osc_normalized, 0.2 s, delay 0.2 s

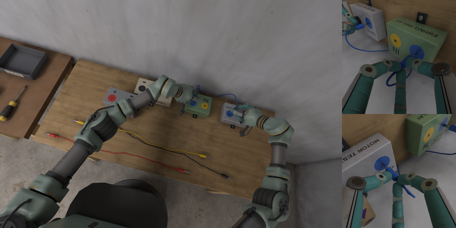R 685 -387 105, 52 51 -68, 51 45 73, 10, tips 0 -23 146, 8 1 144, -8 1 144. L 685 -174 116, 35 -63 -69, -47 52 -71, 10, tips 0 23 147, 7 -1 143, -8 -1 143. Base. Camera 232 -69 898, 39 -1 -92, 24 -96 11

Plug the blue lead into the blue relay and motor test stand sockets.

[-0.006, -0.007, -0.078, 0.000, 0.000, 0.000, 1.00, 0.000, 0.000, 0.000, 0.000, 0.000, 0.000, 0.000, 0.000, 0.000, -0.002, 0.011, -0.078, 0.000, 0.000, 0.000, 1.00, 0.000, 0.000, 0.000, 0.000, 0.000, 0.000, 0.000, 0.000, 0.000, 0.000, 0.000, 0.000]
